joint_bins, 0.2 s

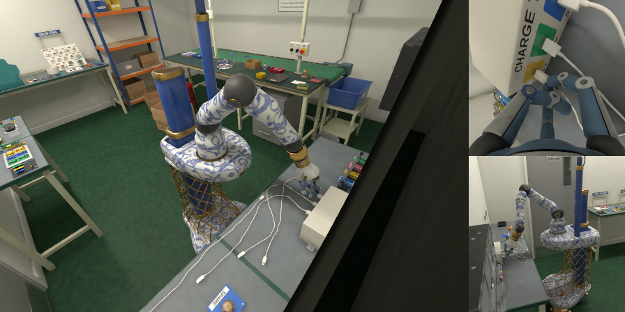R joints 18 46 45 123 64 -37 125, 547 137 54, 54 3 -84, -84 14 -53, 14, tips 0 28 102, 7 5 138, -6 6 137. Torso joints 523. Base. Camera 724 -497 759, -56 54 -63, 73 68 -7

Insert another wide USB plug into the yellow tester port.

128 128 128 129 125 126 130 23 128 128 128 128 128 128 128 128 128 128 128 128 128
